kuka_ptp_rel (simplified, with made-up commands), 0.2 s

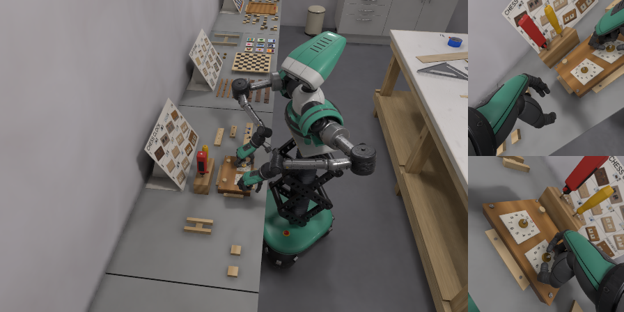R joints 89 7 -100 111 43 -89 100, 374 118 906, 1 -2 -100, 99 14 0, 14, tips 17 27 106, 17 67 107, 6 45 63, -10 43 56, -22 42 51. L joints 53 109 -54 128 100 -41 -4, 395 352 994, 0 0 -100, -91 42 -1, 44, tips 15 -17 124, 24 -77 125, 7 -77 125, -10 -40 66, -21 -39 59. Torso joints 271. Base. Camera 662 1355 2155, -14 -72 -68, -98 18 1

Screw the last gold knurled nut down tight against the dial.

R: PTP_REL {A1 2.67, A2 7.40, A3 -1.44, A4 2.77, A5 2.67, A6 18.83, A7 -22.87}
R: GRIP(15.2)
R: SET_middle({middle_x 0.0, middle_y -1.0, middle_z 5.1})
R: SET_ring({ring_x 0.2, ring_y -2.3, ring_z 4.3})
R: SET_little({little_x 0.6, little_y -2.0, little_z 2.8})
L: PTP_REL {A1 0.13, A2 0.08, A3 0.15, A4 0.05, A5 0.15, A6 -0.16, A7 0.00}
L: GRIP(44.3)
SET_torso({t1 -1.2})
